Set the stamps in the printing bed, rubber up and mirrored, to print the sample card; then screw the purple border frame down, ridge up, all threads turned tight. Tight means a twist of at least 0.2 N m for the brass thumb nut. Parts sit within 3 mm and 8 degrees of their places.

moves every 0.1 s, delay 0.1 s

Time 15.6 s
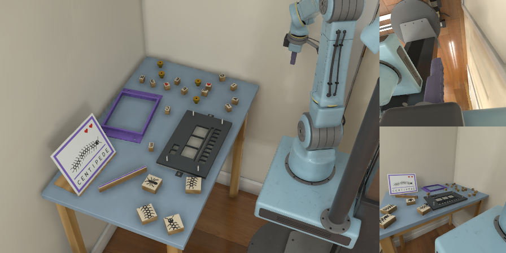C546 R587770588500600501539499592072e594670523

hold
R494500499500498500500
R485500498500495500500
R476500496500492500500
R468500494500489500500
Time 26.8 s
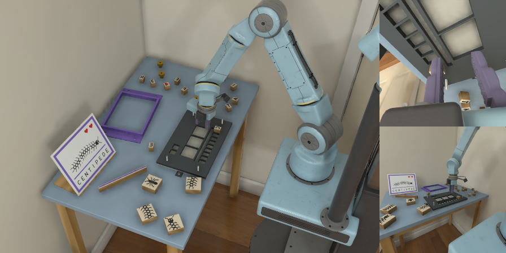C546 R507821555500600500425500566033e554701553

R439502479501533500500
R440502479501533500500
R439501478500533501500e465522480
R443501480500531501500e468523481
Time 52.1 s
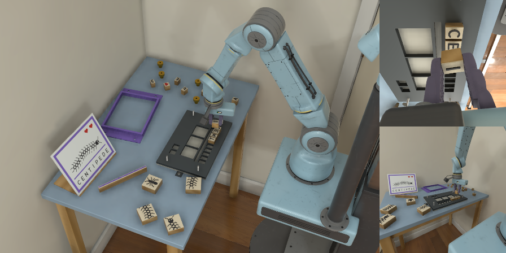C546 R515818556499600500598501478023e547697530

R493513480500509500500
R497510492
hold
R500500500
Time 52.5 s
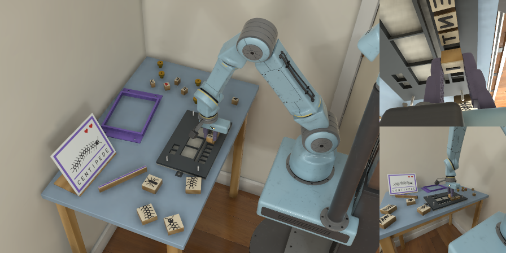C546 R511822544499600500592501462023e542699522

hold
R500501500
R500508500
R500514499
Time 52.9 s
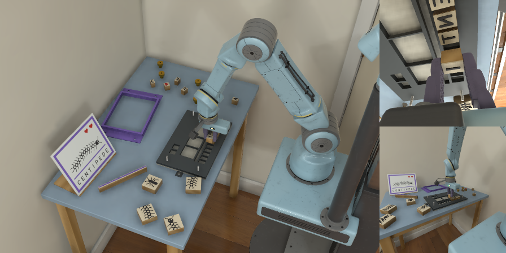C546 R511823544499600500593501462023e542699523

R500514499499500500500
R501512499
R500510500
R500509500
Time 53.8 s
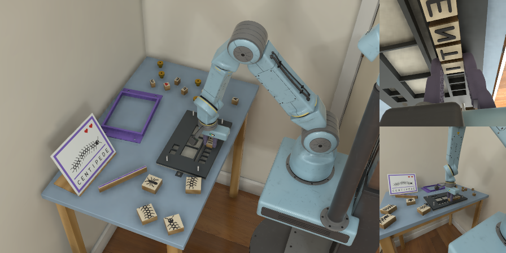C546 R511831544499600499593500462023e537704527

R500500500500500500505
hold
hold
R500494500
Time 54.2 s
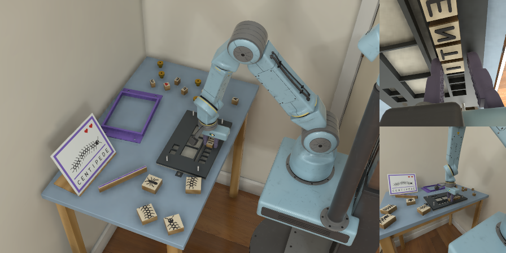C546 R511831544499600499593500462028e537704527

R499484500
R496478509500495501505
R491479525500487500500
R486485541500480500500
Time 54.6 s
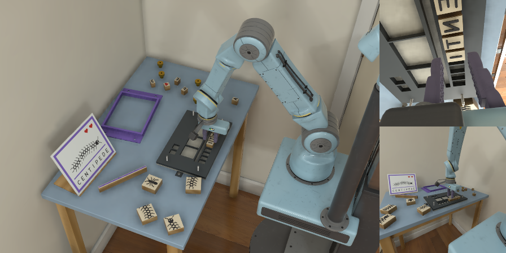C546 R510824547499600500594501467032e541701525

R483494551500474500500
R482500556500472500500
R481502558500471500500
R481501558500470500500
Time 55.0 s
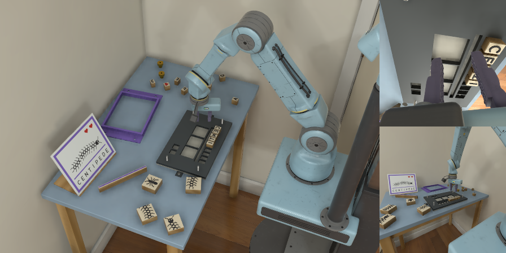C546 R502821569499600499600501505033e541703538

R481501558501470500500
R481501557501471501500
R481502557500471501500
R482502555500471500500
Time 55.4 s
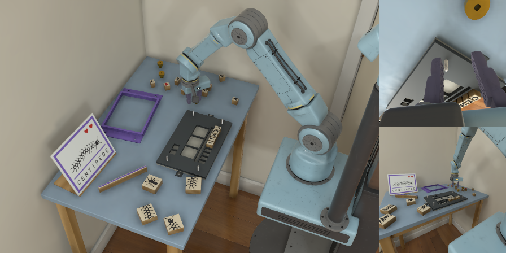C546 R494821594499600500588501548033e540712556

R483502551500473500500
R486504542500478501500
R491508528500486501500
R494508514501492500500
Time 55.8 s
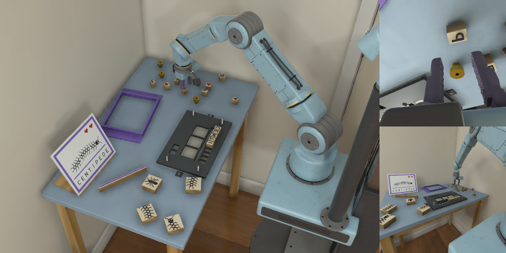C546 R488823615499600499565501576033e540724571

hold
hold
hold
R500500500
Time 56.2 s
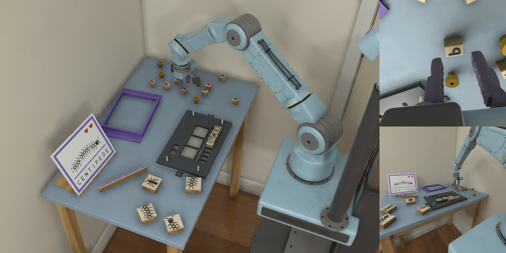C546 R487824617499600500561500579033e539728573

R500504500500501500500
R501511501500502500500
R501516501500503500500
R501516502
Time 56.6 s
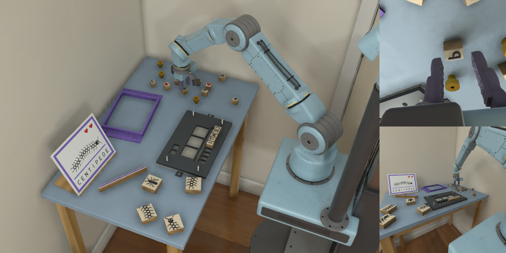C546 R487827617499600500563500578033e538729574

R501512501500500501467
hold
R500501500500500500500
hold
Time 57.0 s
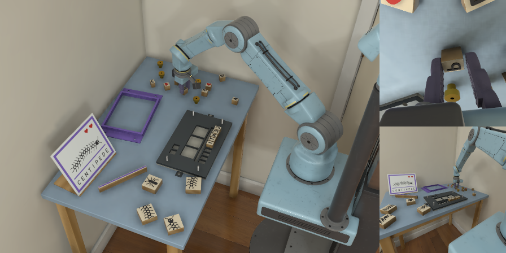C546 R487831617499600500564501577023e538731575

hold
hold
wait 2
R500493500
R500480500
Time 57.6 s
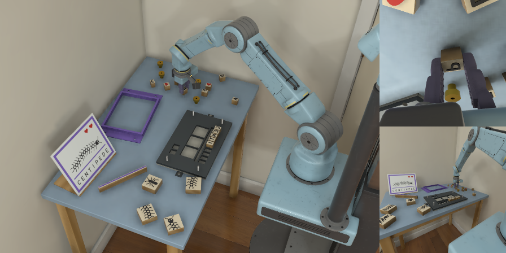C546 R487831617499600500564501577023e537731575

R504470490500493500500
R510470472500481500500e519467487
R515477454500470500500
R519489443500462500500
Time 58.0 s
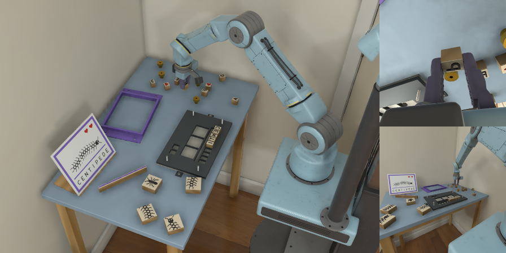C546 R489821612499600500553501585023e542722572

R520497438499459500500
R521500437499457500500
R521500438500458500500
R522500437500458500500
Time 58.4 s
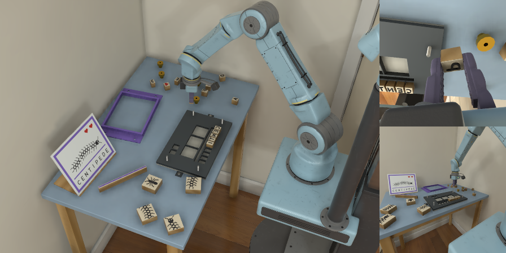C546 R498818586499600500496500600023e550709563

R522499436500458500500
R521499437500457500500
R520500438500458500500
R520501440500460500500
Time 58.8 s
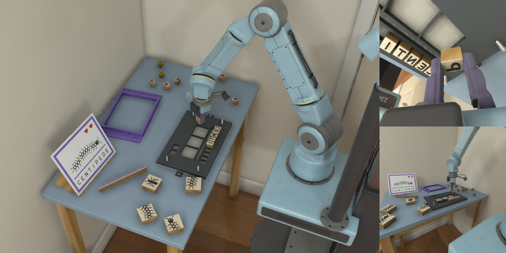C546 R507818559499600500437499578023e554700553

R516505453500469500500
R510513471499481499500
R504514487499491499500
hold
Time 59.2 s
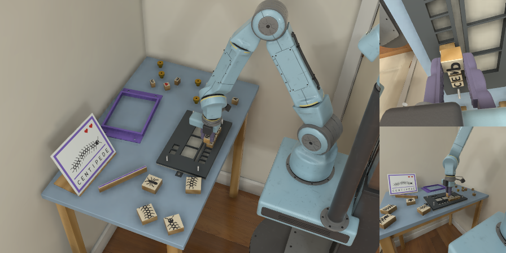C546 R514821538499600500409499540023e553698545

hold
R500500501
hold
hold
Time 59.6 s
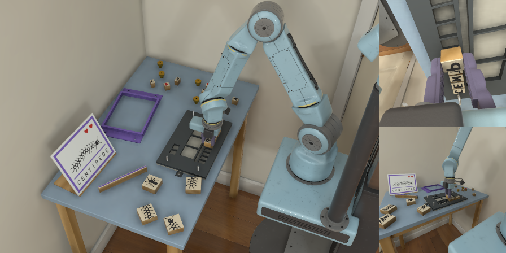C546 R514823537499600500408500538023e551699545

R500507500
R500514500501500500500
R500515499
R500511499
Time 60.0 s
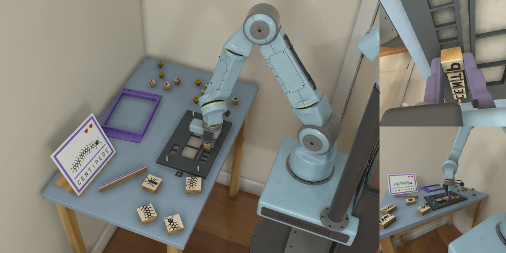C546 R514826537499600500408499538023e548701545

R500509500
R500509500
R500506500
hold
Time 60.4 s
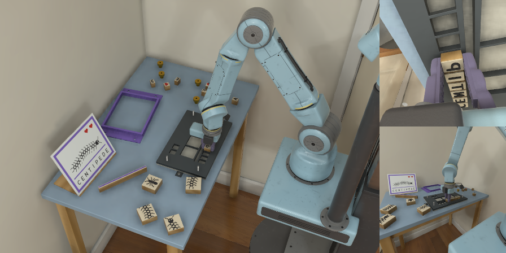C546 R514830537499600500408499538023e544703543

hold
R500501500500500500510
R500501500500500500505
hold
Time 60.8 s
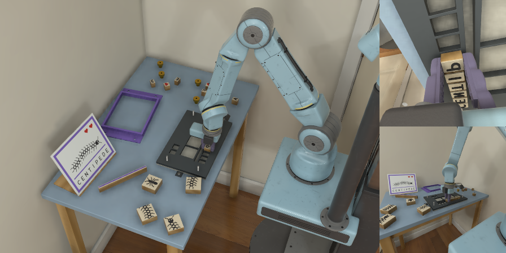C546 R514830537499600500408499538026e544703543

hold
R500493500
R501481500
R497476511500506500505
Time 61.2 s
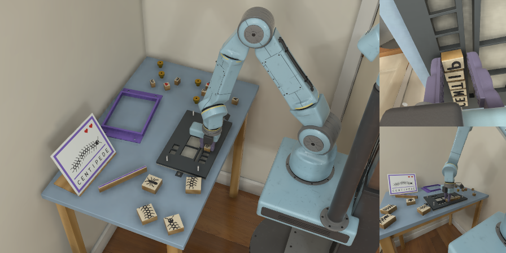C546 R514828537499600500408499538028e544703543

R489480531500516500500
R482489549499524500500
R479496557499529500500
R477500561500531500500
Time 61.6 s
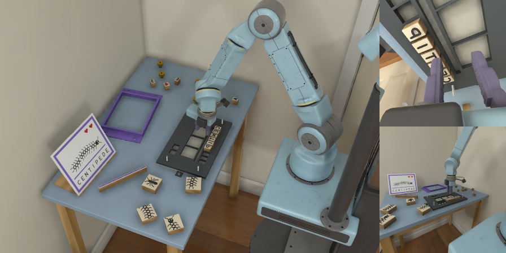C546 R509821552499600500421499561033e553700550

R477501561500531500500
R478501562500531500500
R478501563501532500500
R477501562501531500500
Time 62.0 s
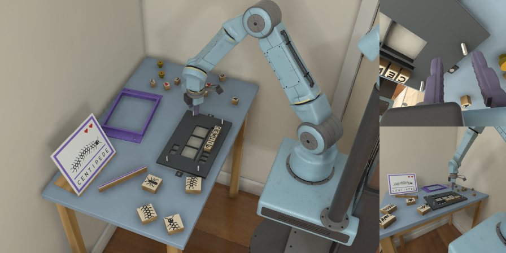C546 R499821579499600500458500591033e551708562

R477501561500531500500
R478502561500531500500
R477501562501531500500
R478501559501530500500
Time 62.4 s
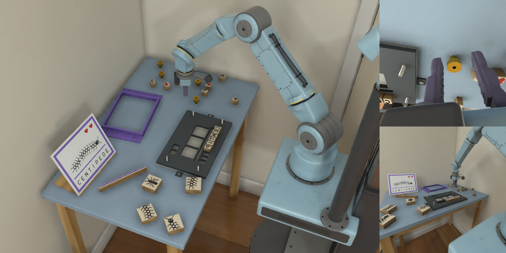C546 R489821606499600500504501600033e546719571

R479501555501528500500
R482503546500524500500
R487507534500517500500
R492509521501510501500
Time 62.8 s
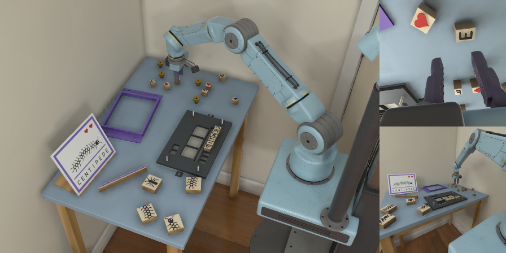C546 R481822628500600499542501591033e538735579

R496505509
R499501502501501500500
hold
R500500500500500500500
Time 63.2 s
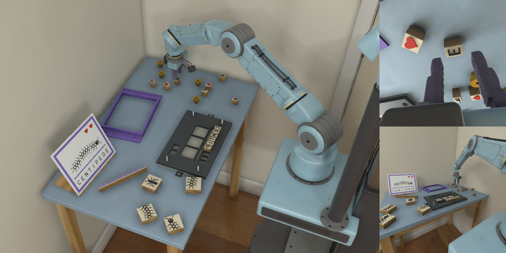C546 R480824632499600500547500588033e536742581

R500503500
R501510501
R501515501
R501516501
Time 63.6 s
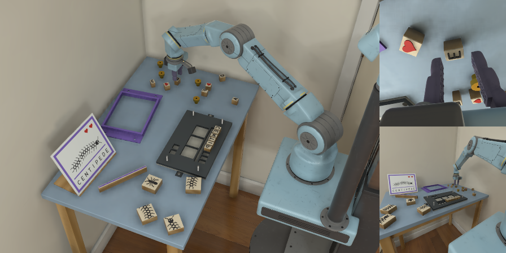C546 R480827632499600500547500588033e536743582

R501513501500500500467
R501507501
hold
hold
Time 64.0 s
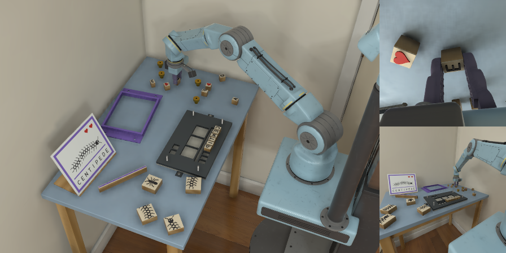C546 R480831632499600500547500588023e535745583

hold
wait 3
R500496500
R500484500
R502473494500497500500
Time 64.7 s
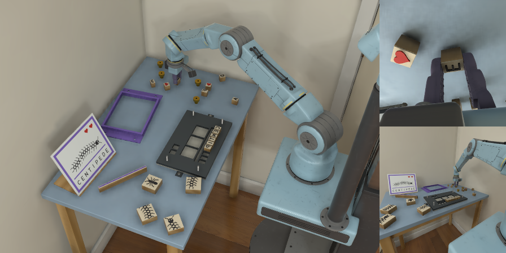C546 R480831632499600500547500588023e536745583

R506469480500490500500
R511474464500483500500e517457485
R515485452500477500500
R519495444500473500500
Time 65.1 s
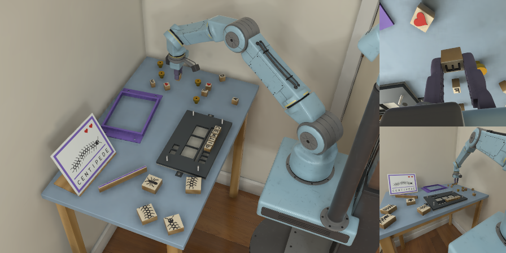C546 R483819624499600500535500594023e540732578

R519500442499472499500
R519500440499471499500
R519499440500471500500
R519499439500471500500
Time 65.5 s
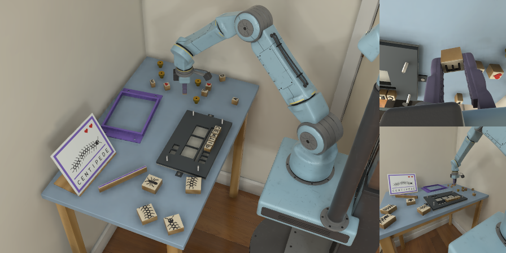C546 R491818600499600500494500600023e547716569

R520499440499472500500
R519500440499471500500
R519500440500471500500
R519500441500472499500
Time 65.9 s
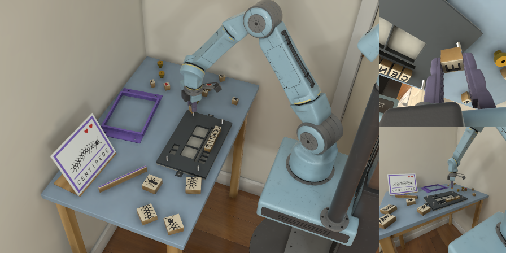C546 R499818573499600500452499588023e552706560

R519500440500472499500
R519500442500472500500
R518501445499473500500
R516504452499477500500
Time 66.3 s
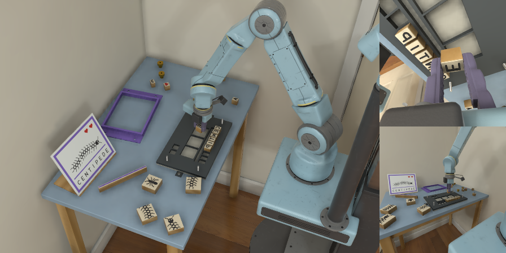C546 R507818548499600501420499560023e553699548

R510510469500485500500
R505513484500493500500
R501509495
hold
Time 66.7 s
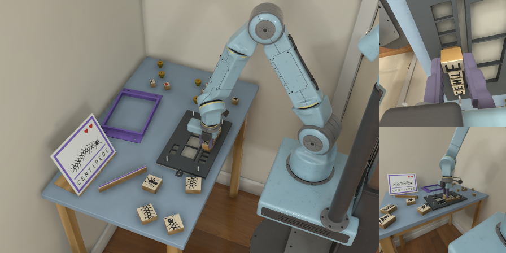C546 R512822533499600500408499538023e550699542

R500500500500500500500
hold
R500503500
R500509500
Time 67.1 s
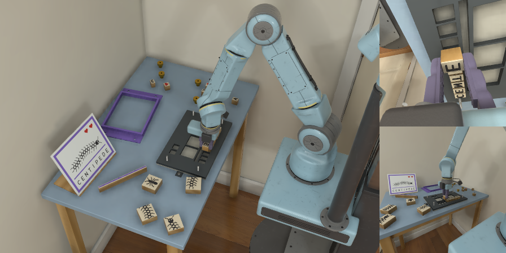C546 R512822533499600500408499538023e549699542

R500514500
R500513500
R500511500
R500509500
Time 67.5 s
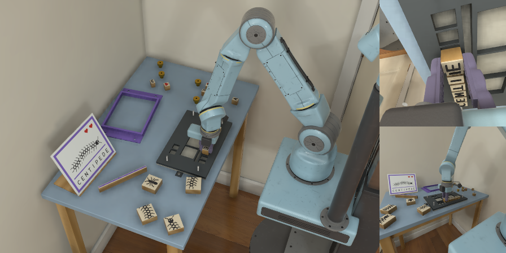C546 R512828533499600500408499538023e545702541

R500508500
R500505500
hold
hold
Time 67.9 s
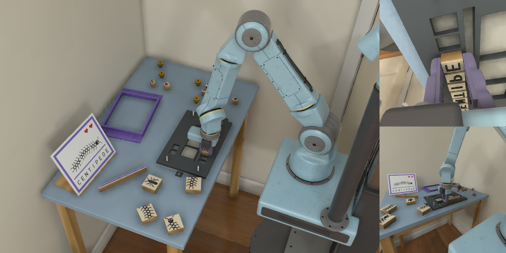C546 R512830532499600500408499538023e542704540

R500501500500499500510
R500501500500499500505
hold
hold
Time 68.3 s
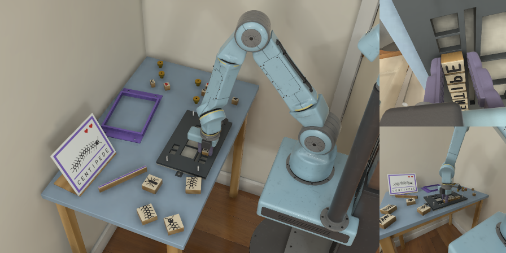C546 R512831532499600500407499537028e542704540

R500496500
R501486500
R502478505501504500505
R504478522501516500500
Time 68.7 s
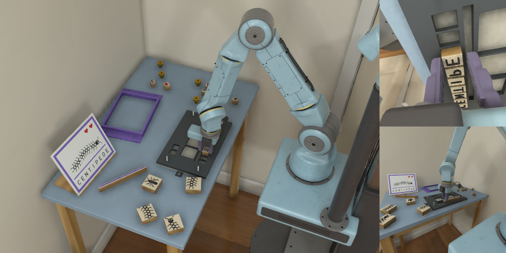C546 R512827533499600500407499538028e544702541

R505483541502527501500
R507491555503536502500
R507498559503540503500
R507501561503541503500
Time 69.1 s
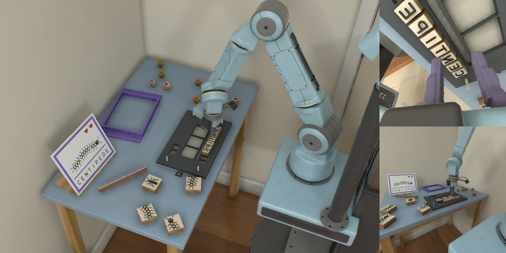C546 R515821551498600504432495573033e554698545

R508501563503541504500
R507501562503540504500
R507501563503541505500
R507501562503541505500
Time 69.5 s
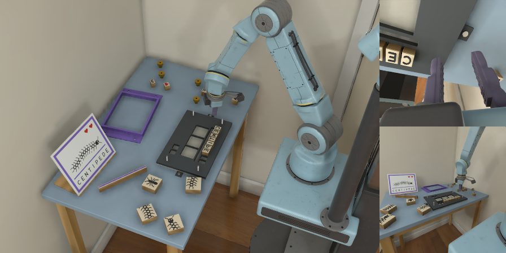C546 R518821578496599510488490599033e556700553

R508500561503541506500
R508501563502541507500
R507501561502540508500
R508501563502541508500
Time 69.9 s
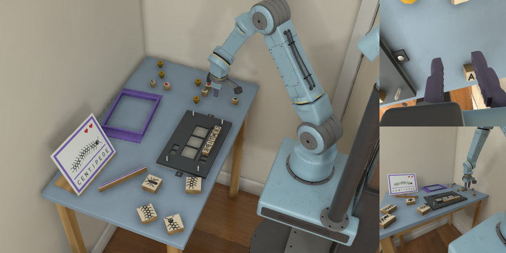C546 R522821605494599515549489587033e557704562

R507500560502540508500
R507501558502537508500
R506503550502532508500
R505507536501523506500
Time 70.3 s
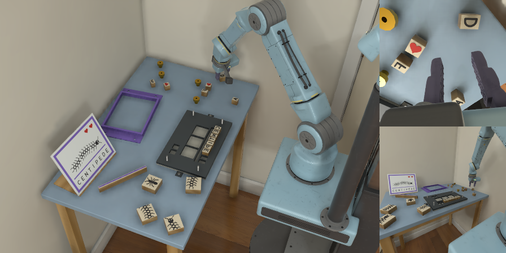C546 R525822631493597521589497545033e556711571

R502509519500513503500
R500506508
R500502503501501500500
hold
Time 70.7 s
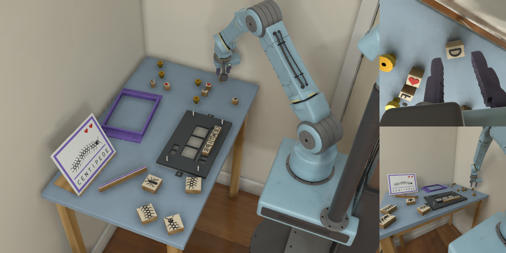C546 R525824639492597523596501529033e555717577

hold
R500507501
R501514503500501500500
R501517502
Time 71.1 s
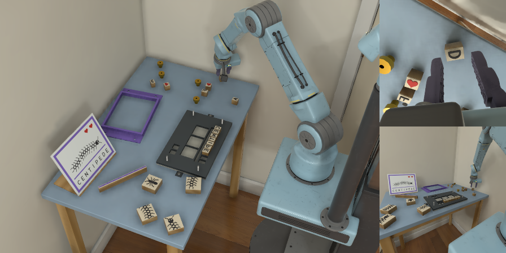C546 R526827639493597523596500529033e554717577

R502515501500500501467
R501509500
R501503501500500500500
hold
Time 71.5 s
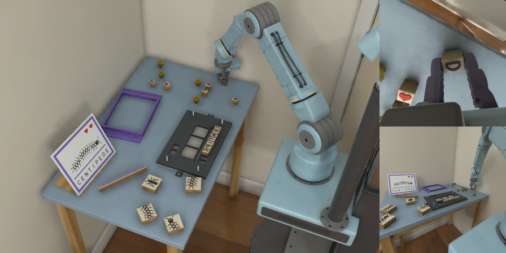C546 R526832640492597523596501528023e554721580

hold
hold
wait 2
R500497500
R500486500
